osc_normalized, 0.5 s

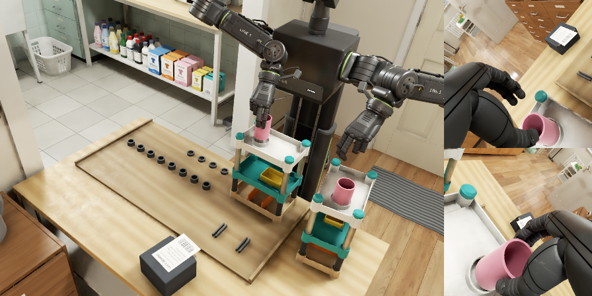R 446 39 1166, 0 0 -100, 96 26 0, 42, tips 13 11 104, 20 65 105, 5 65 105, -8 35 48, -18 34 43. L 504 320 1221, 0 0 -100, -97 26 0, 40, tips 13 -13 104, 20 -65 105, 5 -66 106, -9 -34 56, -18 -33 50. Base. Camera 1333 476 1796, -67 -44 -61, -58 81 6

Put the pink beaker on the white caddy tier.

[0.000, 0.007, -0.048, 0.007, 0.013, -0.014, 0.32, 0.000, 0.000, 0.000, 0.000, 0.000, 0.000, 0.000, 0.000, 0.000, 0.000, 0.000, 0.000, 0.000, 0.000, 0.000, 0.000, 0.000, 0.000, 0.000, 0.000, 0.000, 0.02, 0.000, 0.000, 0.000, 0.000, 0.000, 0.000, 0.000, 0.000, 0.000, 0.000, 0.000, 0.000, 0.000, 0.000, 0.000, 0.000, 0.000, 0.000]
